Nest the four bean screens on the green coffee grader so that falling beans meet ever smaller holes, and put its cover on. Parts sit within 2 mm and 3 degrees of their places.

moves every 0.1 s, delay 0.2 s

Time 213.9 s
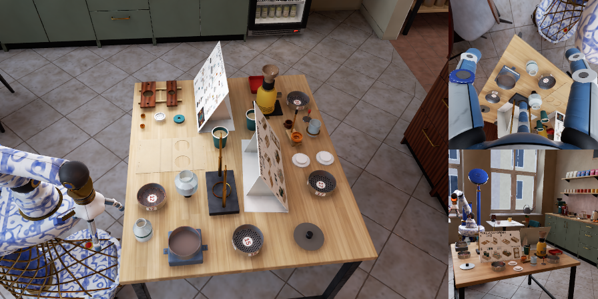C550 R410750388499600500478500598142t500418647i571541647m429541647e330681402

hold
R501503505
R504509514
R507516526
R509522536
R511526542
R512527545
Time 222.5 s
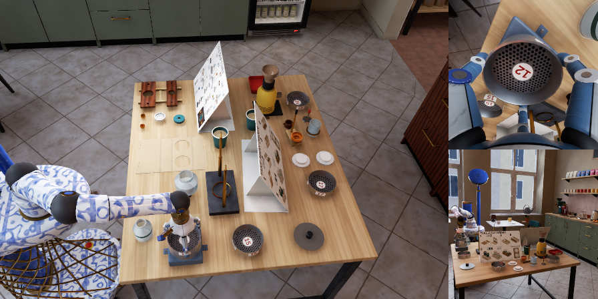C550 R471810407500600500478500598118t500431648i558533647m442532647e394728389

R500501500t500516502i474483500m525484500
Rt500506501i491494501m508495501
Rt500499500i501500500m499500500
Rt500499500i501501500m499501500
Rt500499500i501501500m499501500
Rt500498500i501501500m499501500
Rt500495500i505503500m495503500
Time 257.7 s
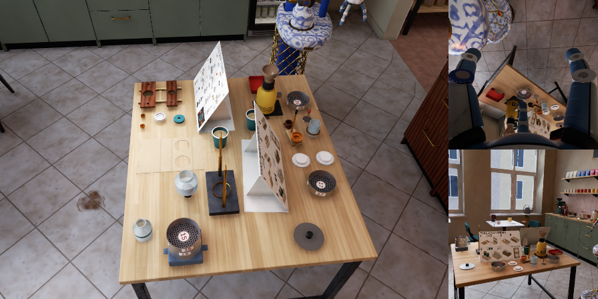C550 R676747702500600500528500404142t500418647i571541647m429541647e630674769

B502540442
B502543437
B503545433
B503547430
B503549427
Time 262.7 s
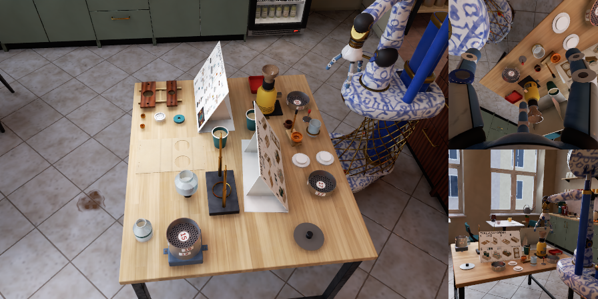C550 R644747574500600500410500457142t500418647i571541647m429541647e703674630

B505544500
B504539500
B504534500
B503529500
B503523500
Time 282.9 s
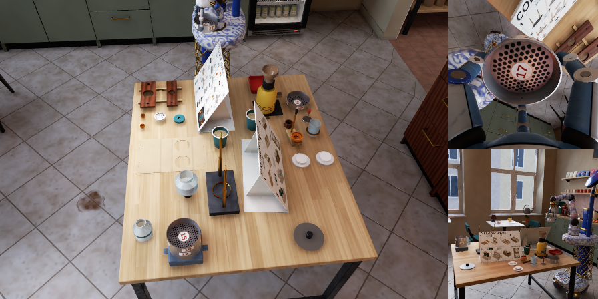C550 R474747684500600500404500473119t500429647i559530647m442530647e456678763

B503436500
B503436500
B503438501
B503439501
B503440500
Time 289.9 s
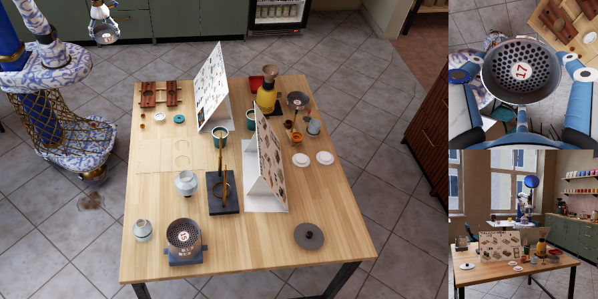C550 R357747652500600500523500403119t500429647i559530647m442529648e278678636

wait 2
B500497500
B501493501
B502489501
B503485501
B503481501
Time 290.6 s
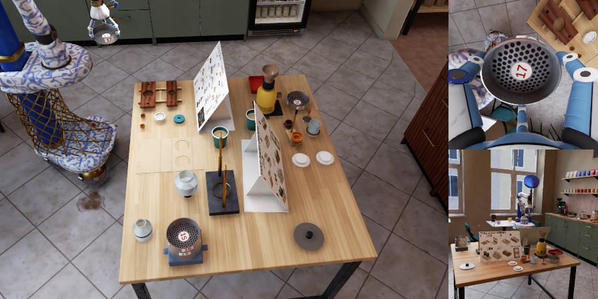C550 R358747650500600500523500403119t500429647i559530647m442529648e278678634

Rt501528502m530476497 B504477501
B504473502
B505469502
B505465502
B506461502
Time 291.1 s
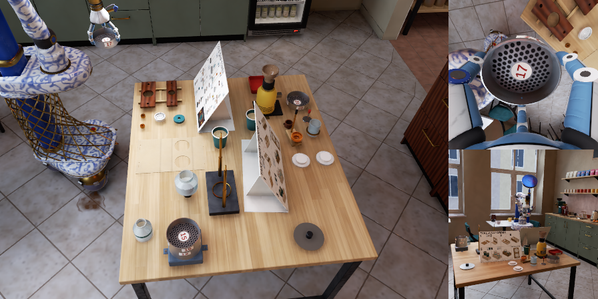C550 R360747639500600500524500403119t500429647i559529647m442529648e281678621

B507457503
B508454503
B508451503
B508449503
B509446503
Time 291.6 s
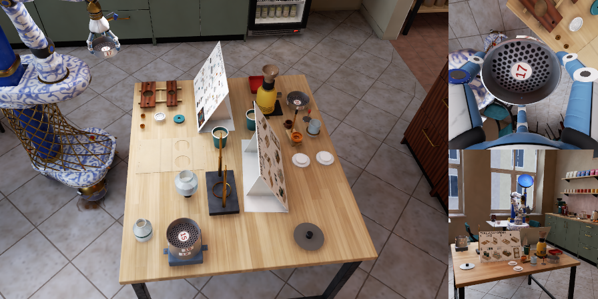C550 R364747618500600500525500403119t500429647i559529647m442529648e285678598

B509443504
B509441504
B510439504
B511437504
B511435504
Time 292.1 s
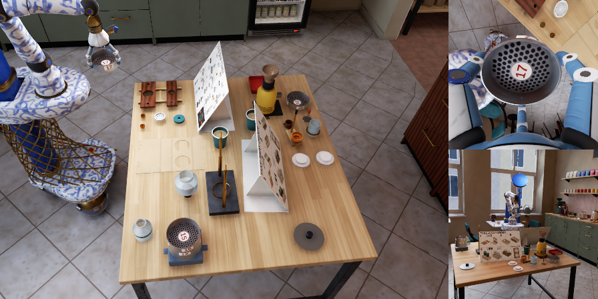C550 R370747590500600500526500403119t500429647i559529647m442529648e291678569

B510434504
B510433504
B511432504
B512432504
B511432504
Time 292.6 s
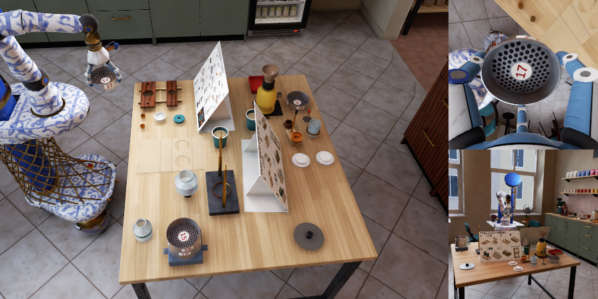C550 R378747557500600500528500404119t500429647i559529647m442529648e299678534

B511431504
B511431505
B511432505
B511434504
B511435504
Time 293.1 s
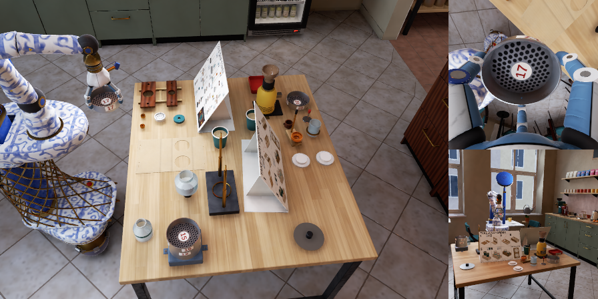C550 R386747523500600500529500404119t500429647i559529647m442529648e308678499

B510435504
B510437504
B510439503
B510441503
B509443504
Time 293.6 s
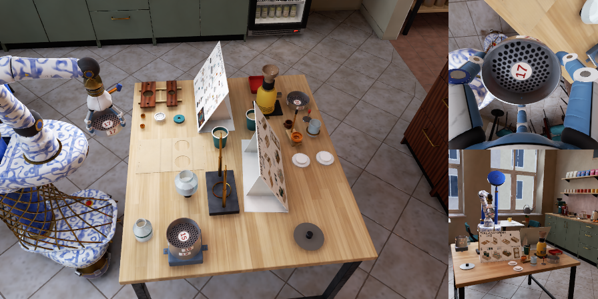C550 R394747491500600500530500405119t500429647i559529647m442529648e317678466

B508446504
B508449503
B508452503
B508454503
B507458503
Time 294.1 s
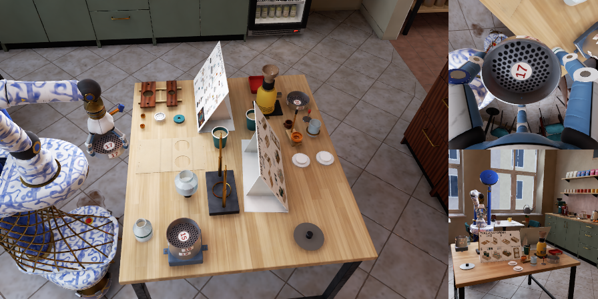C550 R402747464500600500532500405119t500429647i559529647m442529648e324678439

B506462502
B505465502
B505469502
B504473502
B504477501
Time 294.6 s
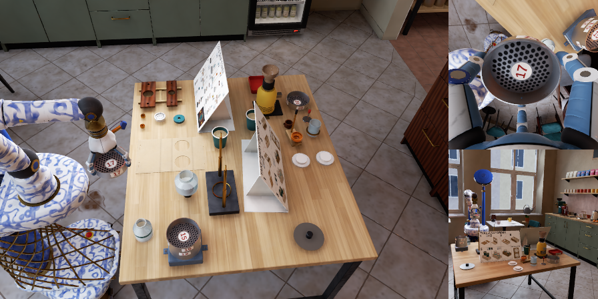C550 R407747444500600500533500405119t500429647i559529647m442529648e330678420

B503481501
B502485501
B502489501
B501494500
hold
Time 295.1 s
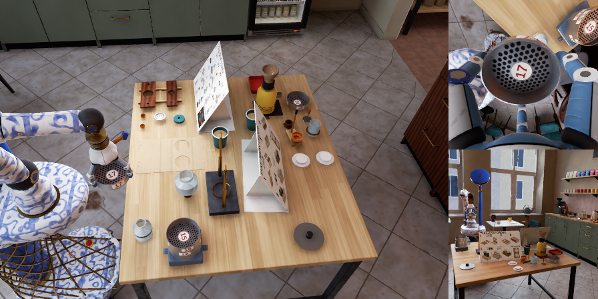C550 R410747435500600500533500406119t500429647i559529647m442529648e332678411

hold
hold
hold
hold
R509504496
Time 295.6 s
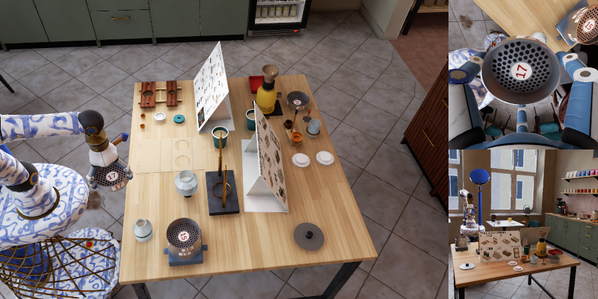C550 R410747434500600500533500406119t500429647i559529647m442529648e332678410

R519510490
R531516485e526500508
R538519481e536508491
R544522478e543517475
R545524477
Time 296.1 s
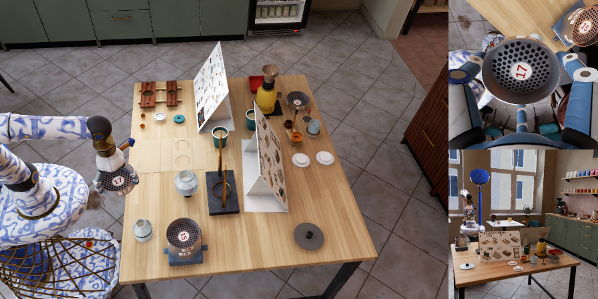C550 R419752429500600500533500406119t500429647i559529647m442529648e343679412

R546524477
R546525477
R545525477
R545525477
R544526478
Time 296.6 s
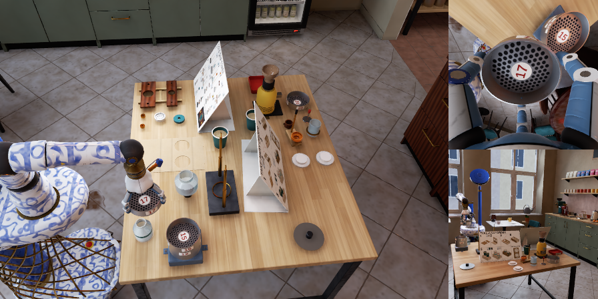C550 R443765417499600501533501406119t500429647i559530647m442529648e367693399

R543529479
R537532481
R530534485499500499500
R518530491t501528502i469477497m529477498
R507523497
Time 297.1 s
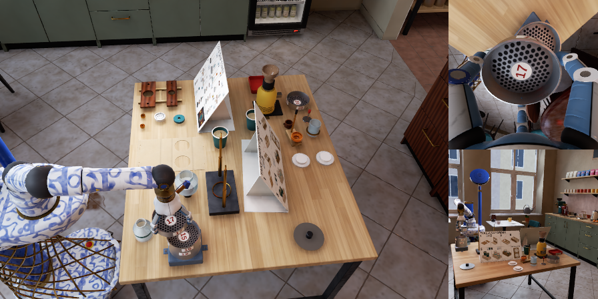C550 R464780406499600501533501406119t500429647i559529647m442529648e386711396

R501512499
hold
R500500500
hold
R500500501
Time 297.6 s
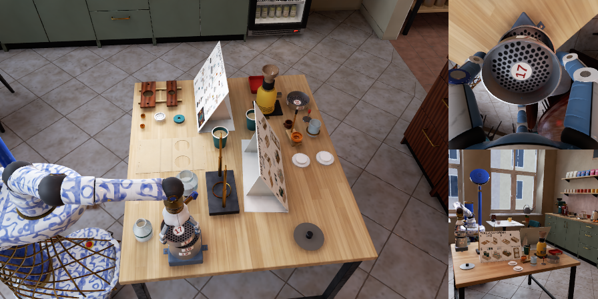C550 R468788405500600500533500406119t500429647i559529647m442529648e388715395

R505501502
R509503503
R509506503
R506507502
R503507501
R501507500
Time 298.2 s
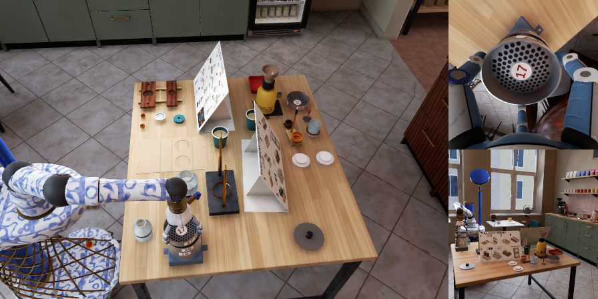C550 R471790406500600500533500406119t500429647i559529647m442529648e391718397

R500506500
R500505500
R500503500
hold
hold
